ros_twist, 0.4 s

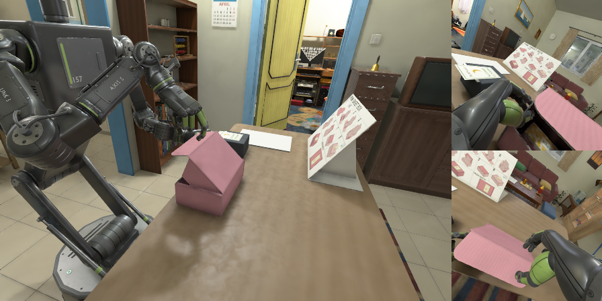R 485 -54 990, 0 11 -99, 100 -7 -1, 52, tips 15 13 125, 24 80 126, 7 80 125, -10 40 66, -21 39 59. L 511 107 871, 85 -41 -33, -48 -86 -17, 3, tips 16 -36 125, 25 -56 126, 6 -52 125, -10 -43 57, -21 -41 52. Base. Camera 762 -591 1240, -26 85 -45, 95 32 5

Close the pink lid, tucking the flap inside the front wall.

right_twist: {linear: {x: 0.004, y: 0.148, z: -0.035}, angular: {x: -0.26, y: 0.05, z: 0.11}}
right_gripper: {position: 0.052}
right_thumb: {thumb_x: 0.000, thumb_y: 0.000, thumb_z: 0.000}
right_index: {index_x: 0.000, index_y: 0.000, index_z: 0.000}
right_middle: {middle_x: 0.000, middle_y: 0.000, middle_z: 0.000}
right_ring: {ring_x: 0.000, ring_y: 0.000, ring_z: 0.000}
right_little: {little_x: 0.000, little_y: 0.000, little_z: 0.000}
left_twist: {linear: {x: 0.000, y: 0.002, z: 0.000}, angular: {x: 0.00, y: 0.00, z: 0.00}}
left_gripper: {position: 0.000}
left_thumb: {thumb_x: 0.000, thumb_y: 0.000, thumb_z: 0.000}
left_index: {index_x: -0.002, index_y: 0.005, index_z: -0.002}
left_middle: {middle_x: 0.000, middle_y: 0.000, middle_z: 0.000}
left_ring: {ring_x: 0.000, ring_y: 0.000, ring_z: 0.000}
left_little: {little_x: 0.000, little_y: 0.000, little_z: 0.000}
cmd_vel: {linear: {x: 0.000, y: 0.000}, angular: {z: 0.000}}
